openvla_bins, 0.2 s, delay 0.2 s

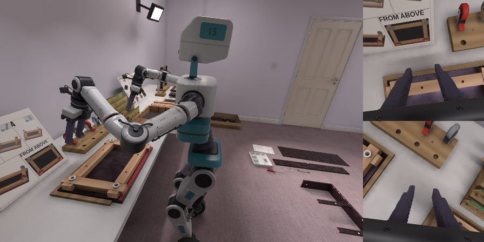R -355 -83 1172, -39 89 26, -30 -39 87, 40. L -476 74 778, -39 82 41, 16 -38 91, 51. Base. Camera 569, 6 -92 -39

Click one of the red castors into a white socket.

128 128 128 128 128 128 79 110 123 151 128 126 131 102 128 128 128
